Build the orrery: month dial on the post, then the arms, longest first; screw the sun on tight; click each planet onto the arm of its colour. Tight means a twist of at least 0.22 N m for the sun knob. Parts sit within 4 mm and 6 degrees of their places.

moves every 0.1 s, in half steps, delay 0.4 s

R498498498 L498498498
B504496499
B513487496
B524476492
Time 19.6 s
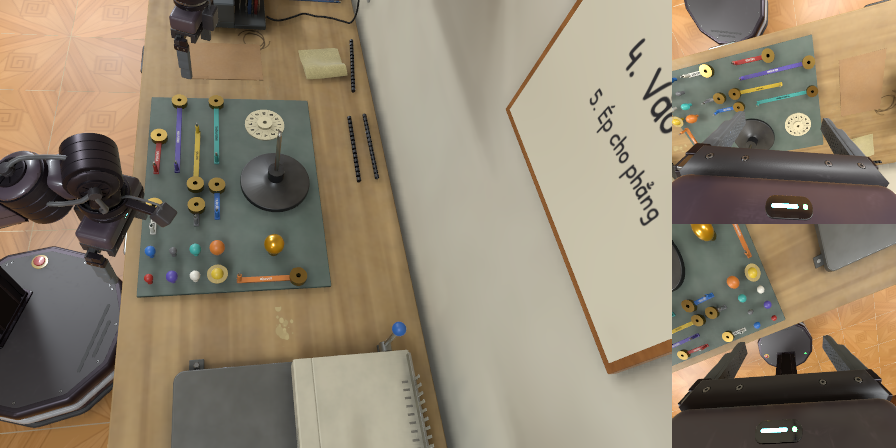C558 R445689344500600500482500402110e361658318 L458686454500600500518500598110e410563478

B531469489
B532468489
B526474491
L491498507 B516484494
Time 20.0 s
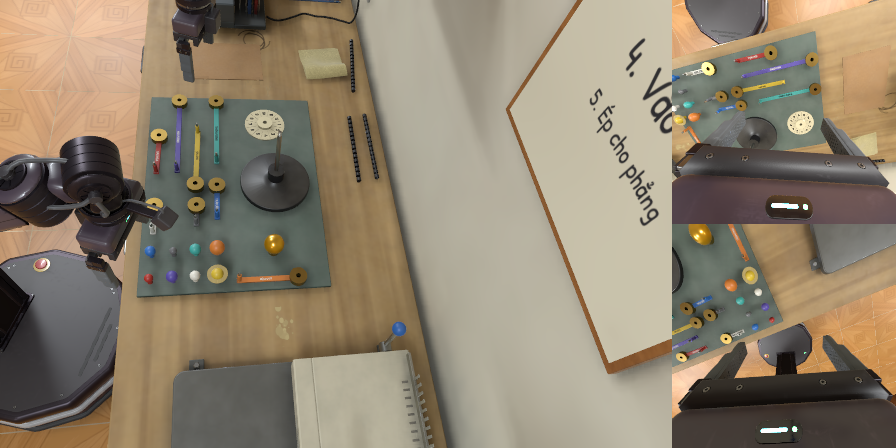C558 R447688340500600499481499402110e363658315 L460686451500600499519501598110e412563475

hold
hold
hold
hold
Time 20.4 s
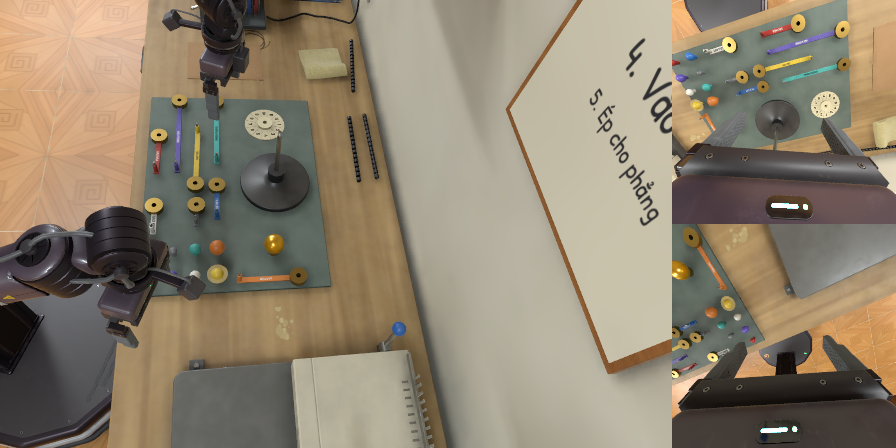C558 R458690318499600501478501403110e371658299 L476686428499600501522499597110e426563457

hold
hold
hold
hold
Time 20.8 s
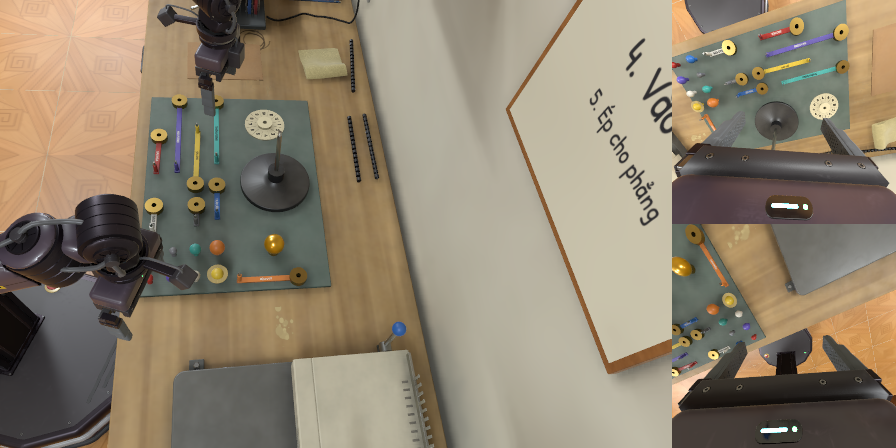C558 R455688322500600499478499402110e371658297 L472686432500600499522501598110e426563457

hold
hold
R498504498 L498502498
R501516494e506514501 L501514494e507516495
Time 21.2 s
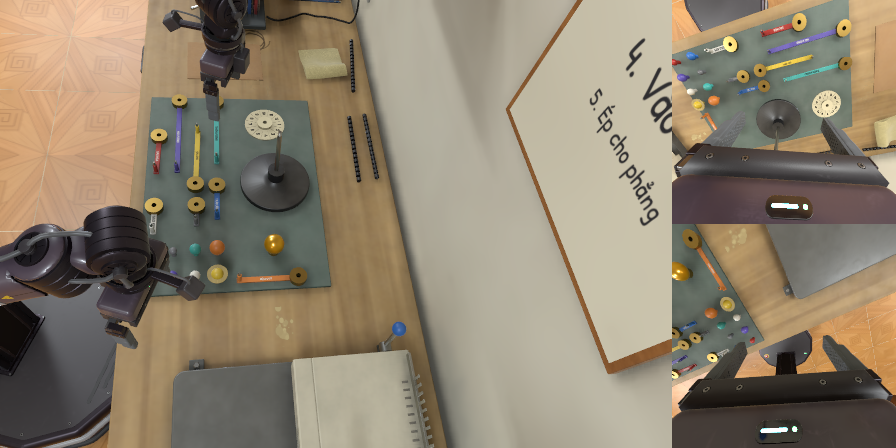C558 R457689319500600500478500403110e372658297 L475686429500600500522500597110e427563456

R501532494e506532501 L499530494e505534495
R499542496e504542501 L498540498e504542497
R496540501e504542501 L498540500e504544497
R494532501e504536501 L496530501e502538498
